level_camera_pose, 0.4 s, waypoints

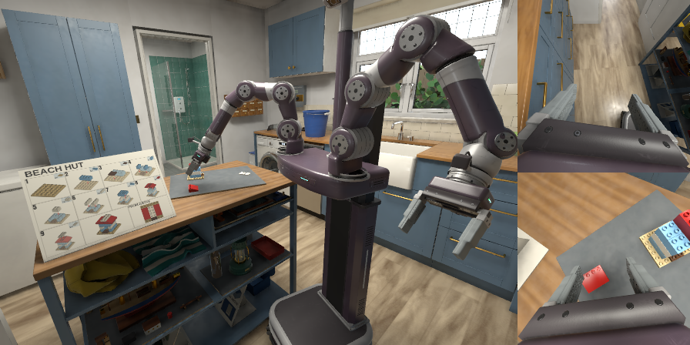R -363 359 1197, -58 81 7, 12 0 99, 78. L 329 282 412, -60 74 -30, -41 3 91, 94. Base. Camera 464, -1 31 95, 100 4 0
R409590549442581507512500599078 L582570353440574470459503591094 B500500500

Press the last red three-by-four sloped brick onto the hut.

R412599541438577485477501597078
